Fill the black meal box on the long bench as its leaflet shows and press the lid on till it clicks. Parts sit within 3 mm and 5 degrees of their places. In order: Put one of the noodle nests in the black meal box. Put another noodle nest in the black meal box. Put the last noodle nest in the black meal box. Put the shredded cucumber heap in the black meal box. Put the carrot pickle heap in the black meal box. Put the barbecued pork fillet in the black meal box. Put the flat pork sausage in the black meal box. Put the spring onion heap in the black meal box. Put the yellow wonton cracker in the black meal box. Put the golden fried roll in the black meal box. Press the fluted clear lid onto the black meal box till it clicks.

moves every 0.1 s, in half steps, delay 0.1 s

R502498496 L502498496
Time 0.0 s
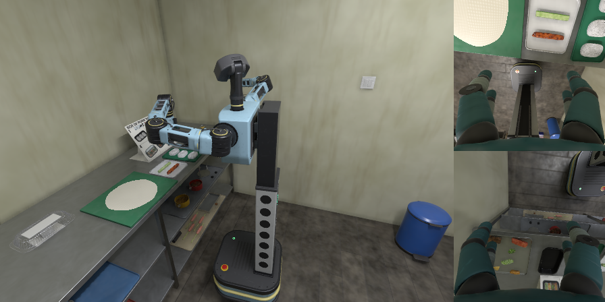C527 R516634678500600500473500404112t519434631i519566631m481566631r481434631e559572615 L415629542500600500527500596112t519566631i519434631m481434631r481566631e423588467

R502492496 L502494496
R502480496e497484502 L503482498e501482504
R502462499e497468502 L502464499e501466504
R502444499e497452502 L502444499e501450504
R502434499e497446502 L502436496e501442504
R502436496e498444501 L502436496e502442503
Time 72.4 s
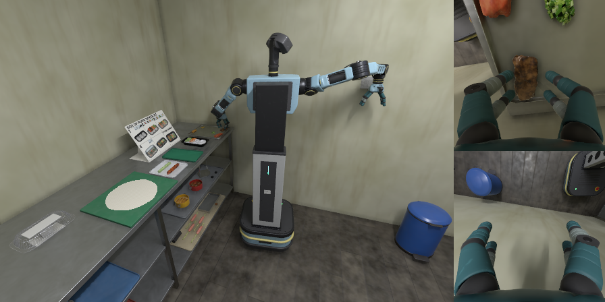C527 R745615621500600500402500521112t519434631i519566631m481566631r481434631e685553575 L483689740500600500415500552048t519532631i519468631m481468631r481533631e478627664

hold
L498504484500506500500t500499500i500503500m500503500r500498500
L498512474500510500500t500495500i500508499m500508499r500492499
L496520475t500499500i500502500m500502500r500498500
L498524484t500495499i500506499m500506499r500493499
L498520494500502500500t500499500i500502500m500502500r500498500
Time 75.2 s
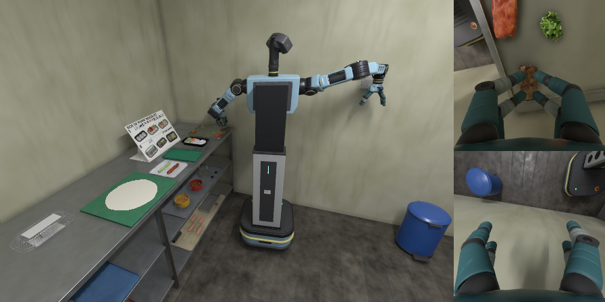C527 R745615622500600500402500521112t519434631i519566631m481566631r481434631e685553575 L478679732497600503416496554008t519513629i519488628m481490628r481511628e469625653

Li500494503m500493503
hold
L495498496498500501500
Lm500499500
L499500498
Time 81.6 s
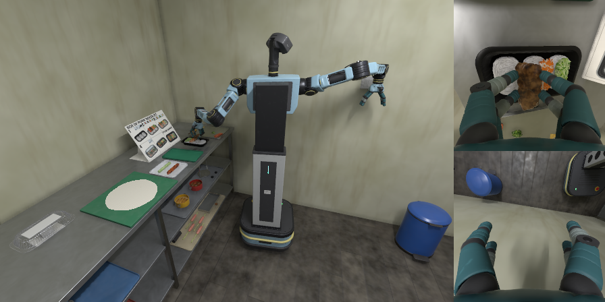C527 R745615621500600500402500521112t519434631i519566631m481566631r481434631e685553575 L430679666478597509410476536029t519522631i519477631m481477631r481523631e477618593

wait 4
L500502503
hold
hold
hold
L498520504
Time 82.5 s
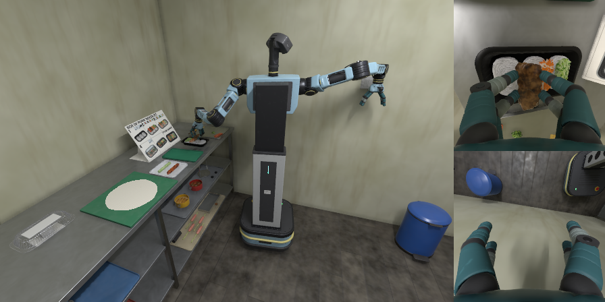C527 R745615621500600500402500521112t519434631i519566631m481566631r481434631e685553575 L430679666478597509410476536029t519522631i519477631m481477631r481523631e477618593

L498538504500500503500
L498546504
L498540501t500494498i500509497m500510497r500490497
L500528500t500498499i500503499m500503499r500497499
L500514500t500501500i500499500m500499500r500501500
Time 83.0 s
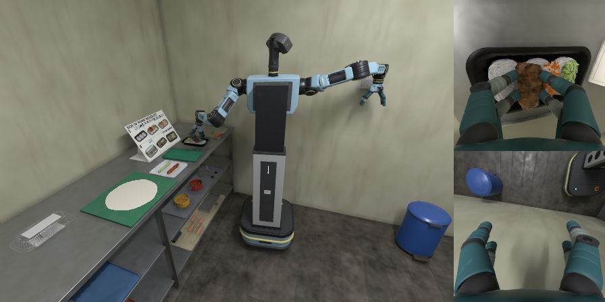C527 R745615621500600500402500521112t519434631i519566631m481566631r481434631e685553575 L430687666476597509410475536030t519522631i519476631m481477631r481523631e478620595

Lt500503500i500497500m500497500r500503500
Lt500505500i500496500m500496500r500505500
Lr500504500
Lt500503500m500497500
Lt500502500
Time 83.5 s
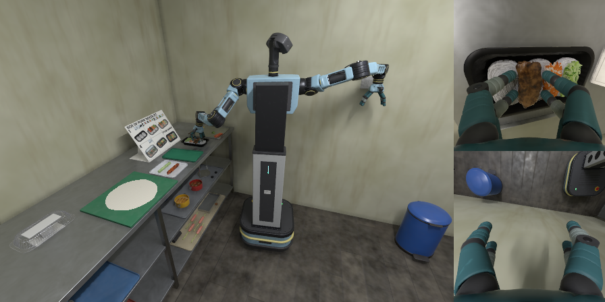C527 R745615621500600500402500521112t519434631i519566631m481566631r481434631e685553575 L430687666476597509410475536040t519529631i519472631m481472631r481528631e478621595

Lr500501500
hold
Lm500498500
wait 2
L498478501
L501456504499502498500
L517436522498506494500
L538432542497514490500i500499500r500501500
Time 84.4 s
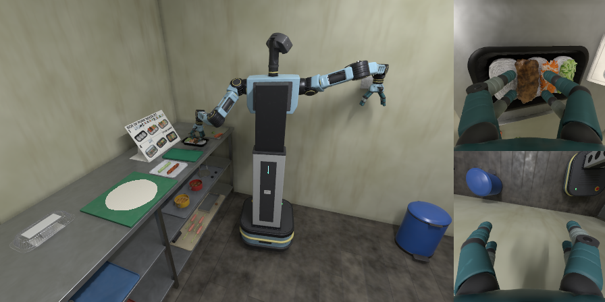C527 R745615621500600500402500521112t519434631i519566631m481566631r481434631e685553575 L431681667477597509410476537041t519529631i519472631m481471631r481529631e477619595

L560446567495518486500
L574464582493522485500
L583480593492522483500
L587492595491522485500
L587502595491522485500
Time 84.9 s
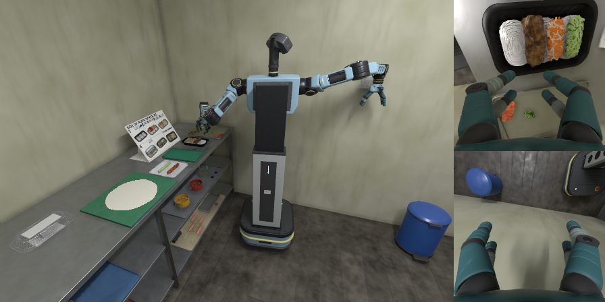C527 R745615621500600500402500521112t519434631i519566631m481566631r481434631e685553575 L444674681487599507414485549042t519529631i519471631m481470631r481529631e471619602

L584510592491522485500
L577520582492520486500
L565530571493518488500
L548540552494516489500
L530544532495512491500
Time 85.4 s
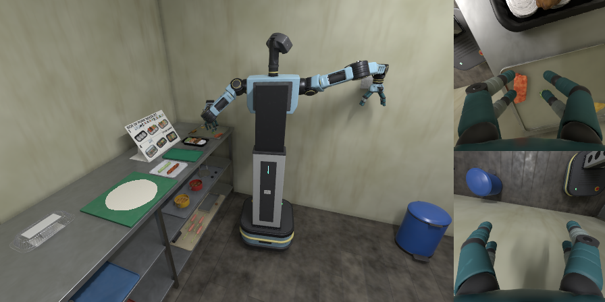C527 R745615621500600500402500521112t519434631i519566631m481566631r481434631e685553575 L460678698497600501421496561042t519529631i519471631m481470631r481529631e464621620

L515534516498508494500
hold
hold
hold
hold
L519500508500502500500
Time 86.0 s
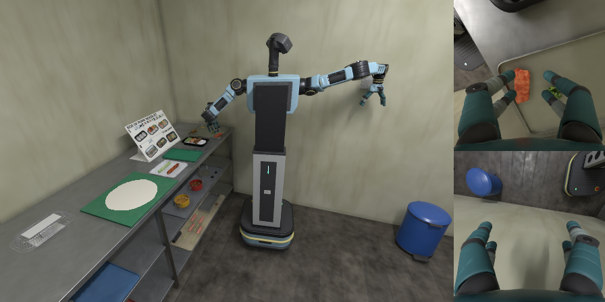C527 R745615621500600500402500521112t519434631i519566631m481566631r481434631e685553575 L463683701500600500424500565042t519529631i519471631m481470631r481529631e464623625

L539500518500504500500
L551500523502504499500
L550500522502504499500
L535500516
hold
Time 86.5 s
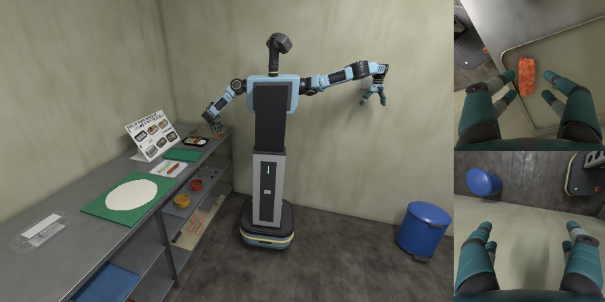C527 R745615621500600500402500521112t519434631i519566631m481566631r481434631e685553575 L471683705500600500426500567042t519529631i519471631m481470631r481529631e464624629

hold
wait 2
L499500498
hold
L499500496
hold
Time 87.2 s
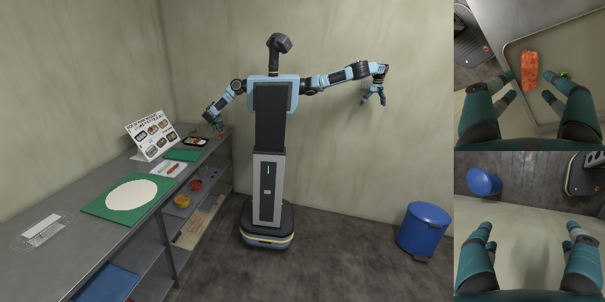C527 R745615621500600500402500521112t519434631i519566631m481566631r481434631e685553575 L473683705500600501426500567042t519529631i519471631m481470631r481529631e465624629

hold
hold
hold
L486508495
L475520491497500500500
L474534490
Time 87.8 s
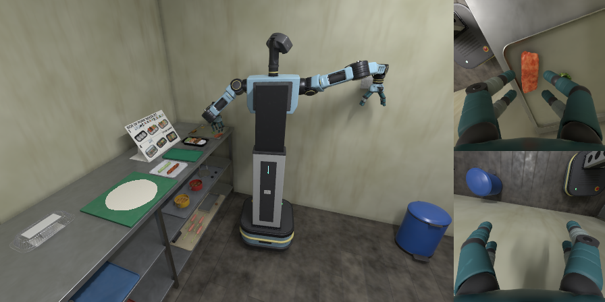C527 R745615621500600500402500521112t519434631i519566631m481566631r481434631e685553575 L472683705500600500426500567042t519529631i519471631m481470631r481529631e465624629

L478542492
L488542494
L495534496
L499522498
hold
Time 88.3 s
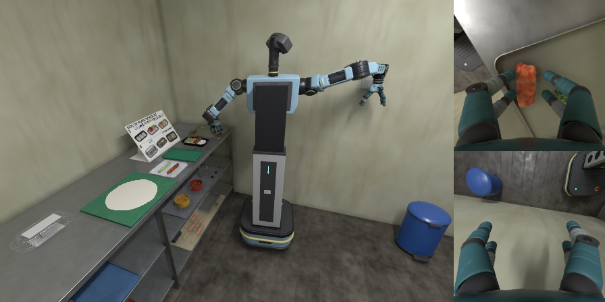C527 R745615621500600500402500521112t519434631i519566631m481566631r481434631e685553575 L469691703500600499426501567042t519529631i519471631m481470631r481529631e465625629

hold
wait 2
L494500505
L487498510
L484498512
L483500514503500500500
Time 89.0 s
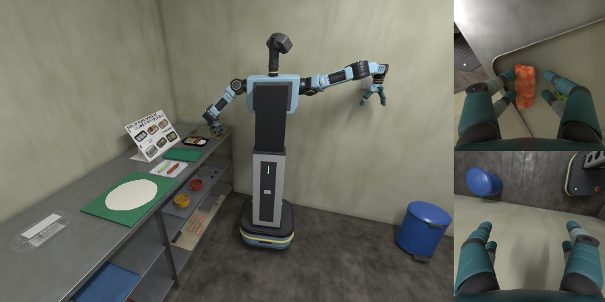C527 R745615621500600500402500521112t519434631i519566631m481566631r481434631e685553575 L468692704500600499426501567042t519529631i519471631m481470631r481529631e465625630

L484500515
L485498514
L499496511e505506509
L512492509
L521488507
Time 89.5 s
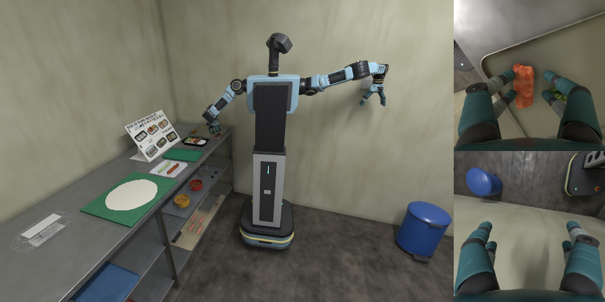C527 R745615621500600500402500521112t519434631i519566631m481566631r481434631e685553575 L466691707500600500426500567042t519529631i519471631m481470631r481529631e465625632

L522488506
L515492503
hold
hold
hold
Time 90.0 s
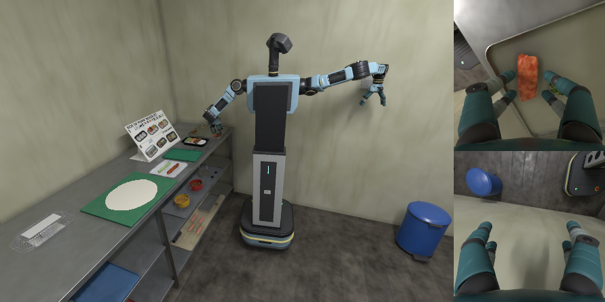C527 R745615621500600500402500521112t519434631i519566631m481566631r481434631e685553575 L469690708500600500426500567042t519529631i519471631m481470631r481529631e466626632

L499508496500502500500
L498516491499504498500
L498522491
L499522496
L499516498
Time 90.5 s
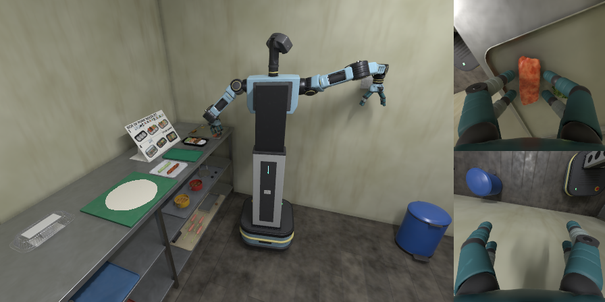C527 R745615621500600500402500521112t519434631i519566631m481566631r481434631e685553575 L469693707501600500427501568042t519529631i519471631m481470631r481529631e466626632

hold
hold
Lt500495500i500505500m500505500r500494500
Lt500489500i500511500m500512500r500488500
Lt500489500i500511500
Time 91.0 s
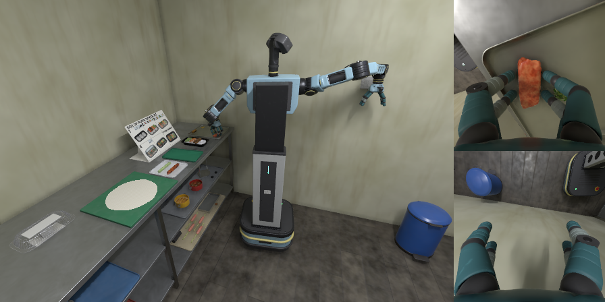C527 R745615621500600500402500521112t519434631i519566631m481566631r481434631e685553575 L469694707501600500427500568033t519524631i519475631m481475631r481525631e466626632

Lt500498499i500504499m500504499r500496499
Lt500497499i500508498m500507498r500493498
Lt500493498i500512496m500512496r500488496
Lt500493498m500511497
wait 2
L499474498
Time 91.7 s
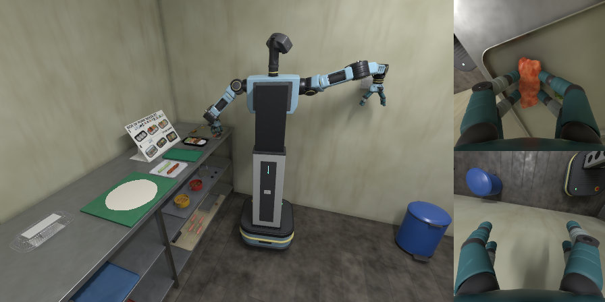C527 R745615621500600500402500521112t519434631i519566631m481566631r481434631e685553575 L469694707501600500427501568024t519520630i519480630m481480630r481520631e466626632

L498446494501498502500
L488418481504490505500
L476406460506484508500e490480445
L460414432509478511500e500482416
L443434407510476513500e513484393
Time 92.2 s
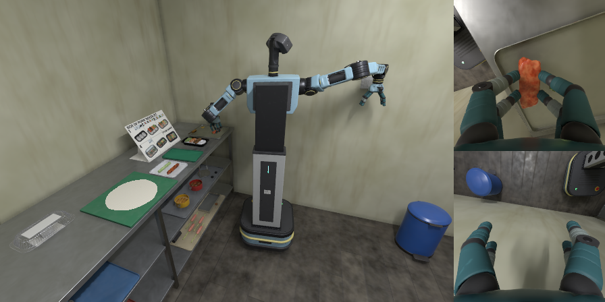C527 R745615621500600500402500521112t519434631i519566631m481566631r481434631e685553575 L467681704498600503423496564024t519520630i519480630m481480630r481520631e464623624

L431458392508476514500
L423478382508476514500
L422492381507474515500
L422500381507474515500
L427508387505476516500e573494408
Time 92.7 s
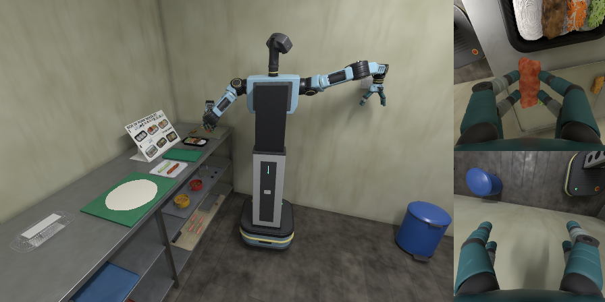C527 R745615621500600500402500521112t519434631i519566631m481566631r481434631e685553575 L455674684489599508415486551024t519520630i519480630m481480630r481520631e470620604

L434514399504478515500e576502428
L450524420504482512500e565506450
L465532441503486510500
L479526466
L488516484
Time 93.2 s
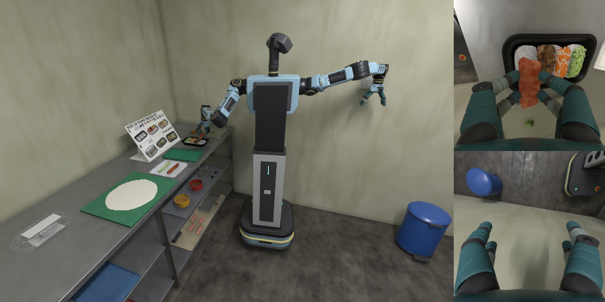C527 R745615621500600500402500521112t519434631i519566631m481566631r481434631e685553575 L442677664478597510410476537024t519520630i519480630m481480630r481520631e484619589

L494506495498498501500
hold
hold
hold
hold
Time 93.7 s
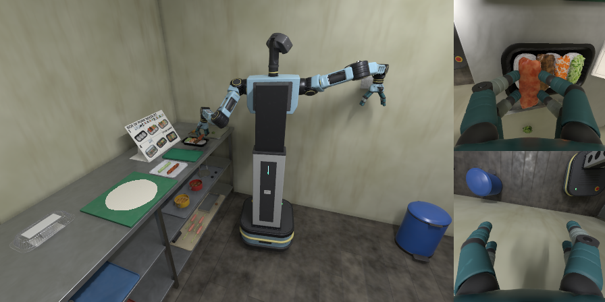C527 R745615621500600500402500521112t519434631i519566631m481566631r481434631e685553575 L441678663477597509410475536024t519520630i519480630m481480630r481520631e484619589

hold
L500502503
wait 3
L497514502
L497526502
L497538502
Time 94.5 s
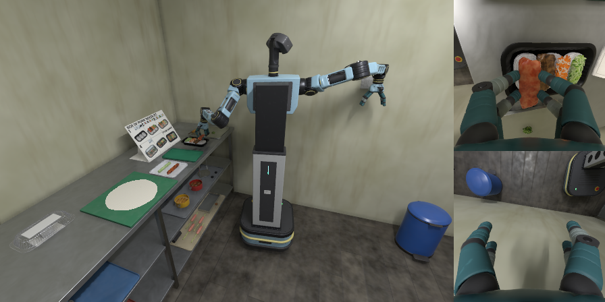C527 R745615621500600500402500521112t519434631i519566631m481566631r481434631e685553575 L441680663477597509410475536024t519520630i519480630m481480630r481520631e484620589

L498540501
L498536501
L500528500t500496499i500508498m500507498r500492498
L500518500t500499499i500503499m500503499r500497499
Lt500501500i500499500m500499500r500501500
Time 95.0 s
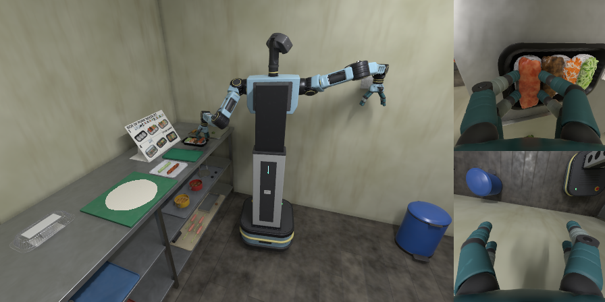C527 R745615621500600500402500521112t519434631i519566631m481566631r481434631e685553575 L441687663477597509410475536025t519520630i519479630m481479631r481520631e485622590

Lt500503500i500497500m500497500r500503500
Lt500503500i500496500m500496500r500504500
hold
Lt500502500m500497500r500503500
Lt500502500i500498500
Lt500502501
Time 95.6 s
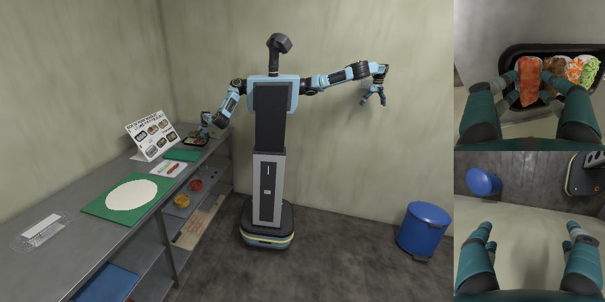C527 R745615621500600500402500521112t519434631i519566631m481566631r481434631e685553575 L441687663477597509410475536033t519524630i519475631m481475631r481525631e485622590

Lr500501500
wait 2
L498476501
L498450501499500496500
L496424501493500485500e478488507
L496414501488500471500e468502527
